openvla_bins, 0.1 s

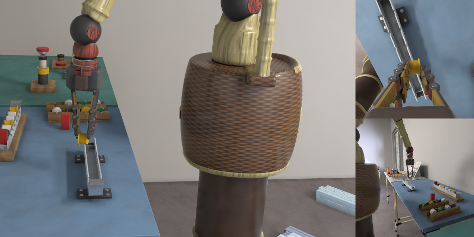R -262 30 1573, -7 94 32, -99 -10 6, 24. Camera 668, 7 -95 -31

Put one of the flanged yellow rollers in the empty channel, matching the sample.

134 134 111 128 119 125 35
